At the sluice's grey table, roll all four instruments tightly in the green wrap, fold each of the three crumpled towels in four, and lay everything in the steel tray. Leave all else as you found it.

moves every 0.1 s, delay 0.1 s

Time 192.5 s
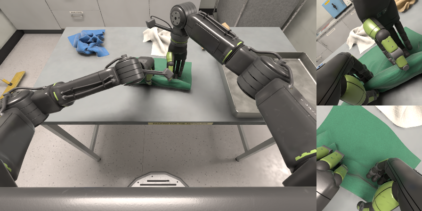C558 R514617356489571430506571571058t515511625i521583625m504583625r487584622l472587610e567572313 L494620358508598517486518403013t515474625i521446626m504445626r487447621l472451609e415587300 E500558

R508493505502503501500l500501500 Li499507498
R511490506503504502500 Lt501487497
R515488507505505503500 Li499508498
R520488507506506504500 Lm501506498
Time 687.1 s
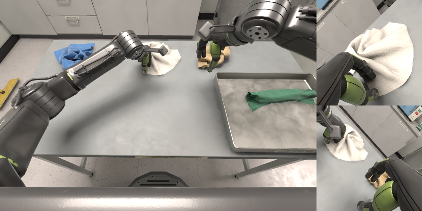C558 R541588346500600500475500597051t515514624i523579625m506579625r490540566l478539560e616553291 L489624378500600503485503401018t515471624i524438626m506437625r491460566l479461560e425585305 E500558

Lt500495500i500507500m500505500
Lt501495500i500507500m500505500
Lt501495500i499507499m500505500
Lt500494500i499507498m500505500
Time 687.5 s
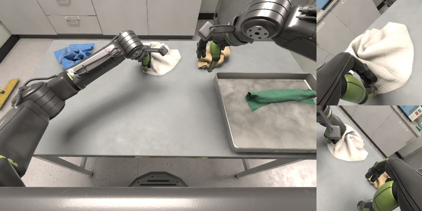C558 R541588346500600500475500597051t515514624i523579625m506579625r490540566l479539560e616553291 L489624378500600503485503401006t515466625i524446626m506443626r491460566l479461560e425585305 E500558

Lt500494500m500505500
Lm500506500
Lt501499499m500506499
Lt501491497m500503498
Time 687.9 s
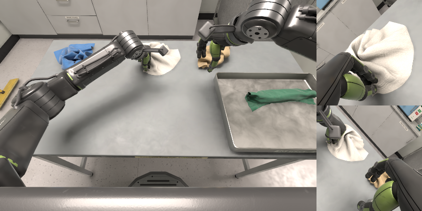C558 R541588346500600500475500597051t515514624i523579625m506579625r490540566l479539560e616553291 L489624379500600503485503401000t514463625i525450626m506448626r491460566l479461560e425585305 E500558

Lt502480493i497509497m499507495r499500497l500500498
Lt504470488i495513495m499511493l501500497
Lt504468485i495515493m499513492r500500497
Lt505470486r500500497l501499497
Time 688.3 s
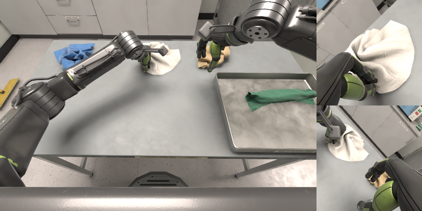C558 R541588346500600500475500597051t515514624i523579625m506579625r490540566l479539560e616553291 L489624378500600503485503401000t513460624i522450626m506450625r490460564l479461557e425585305 E500558

Li498516493r500500497
Lr500500497l500500498
Lr500500497l500500498
Li495510495l500500498
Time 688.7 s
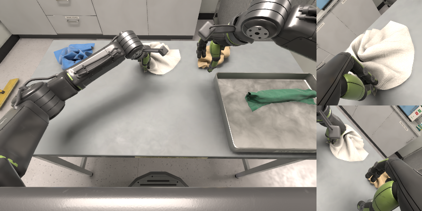C558 R541588346500600500475500597051t515514624i523579625m506579625r490540566l479539560e616553291 L489624379500600503485503401000t512460624i524454624m506451625r490460561l479460555e425585305 E500558

Li495508496r500499497l500499498
Ll500499498
hold
Lr500499499l500499499
Ll500499499
hold
Lr499499499
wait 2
L499501499r500499499
